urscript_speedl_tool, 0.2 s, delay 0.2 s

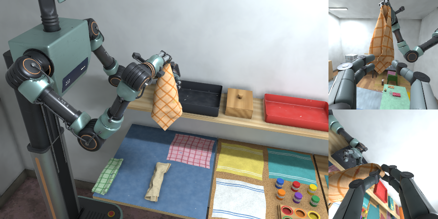R 15 473 1019, 40 17 90, 41 -91 -1, 0, tips 0 -7 146, 12 3 148, -12 1 147. L 31 662 1155, -13 -18 -97, -99 -1 13, 37, tips 0 28 146, 12 -27 147, -12 -27 147. Base. Camera 1975, 1 56 83, 100 -2 0

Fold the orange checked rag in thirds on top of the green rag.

speedl(in_tool([0.041, -0.010, -0.003, 0.01, 0.55, -0.34]), a=5) # right
rq_move(254) # right
set_thumb([0.000, 0.000, 0.000]) # right
set_index([0.000, 0.000, 0.000]) # right
set_middle([0.000, 0.000, 0.000]) # right
speedl(in_tool([0.000, 0.035, -0.009, -0.20, 0.02, -0.05]), a=5) # left
rq_move(179) # left
set_thumb([0.000, 0.000, 0.000]) # left
set_index([0.000, 0.000, 0.000]) # left
set_middle([0.000, 0.000, 0.000]) # left
set_base([0.000, 0.000, 0.00])
